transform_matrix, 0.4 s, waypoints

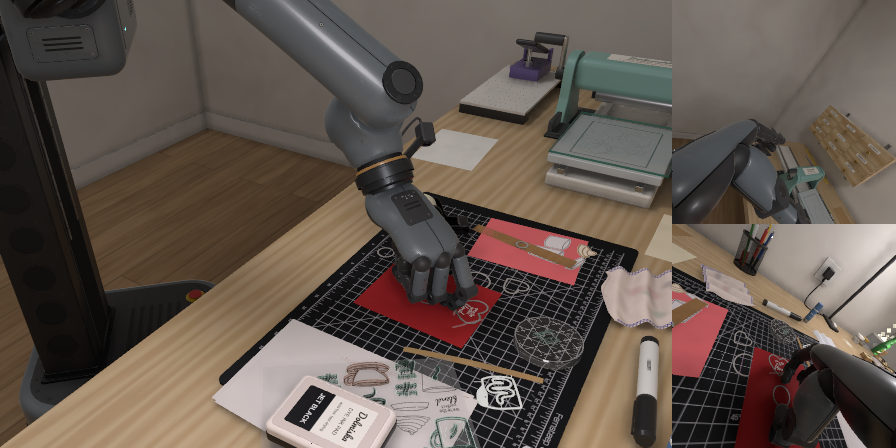R 478 -624 4, 1 -2 -100, 35 -94 2, 16, tips 17 24 108, 26 68 109, 6 44 67, -13 41 60. L 556 -14 399, 51 -79 -34, -81 -57 9, 96, tips 17 13 122, 29 -106 124, 6 -107 125, -18 -107 121. Camera 276 -1144 445, 16 84 -52, 98 -20 -2
right matrix: 0.938 0.348 0.010 0.478 0.348 -0.937 -0.021 -0.624 0.003 0.023 -1.000 0.004; gripper: 0.016; thumb: 0.017 0.024 0.108; index: 0.026 0.068 0.109; middle: 0.006 0.044 0.067; ring: -0.013 0.041 0.060
left matrix: 0.270 -0.814 0.514 0.556 -0.233 -0.573 -0.786 -0.014 0.934 0.093 -0.344 0.399; gripper: 0.096; thumb: 0.017 0.013 0.122; index: 0.029 -0.106 0.124; middle: 0.006 -0.107 0.125; ring: -0.018 -0.107 0.121

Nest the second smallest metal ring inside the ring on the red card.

right matrix: 0.939 0.344 0.010 0.478 0.344 -0.939 -0.021 -0.624 0.002 0.023 -1.000 0.008; middle: 0.006 0.044 0.073; ring: -0.013 0.040 0.065
left matrix: 0.270 -0.814 0.514 0.556 -0.232 -0.573 -0.786 -0.014 0.934 0.093 -0.344 0.399
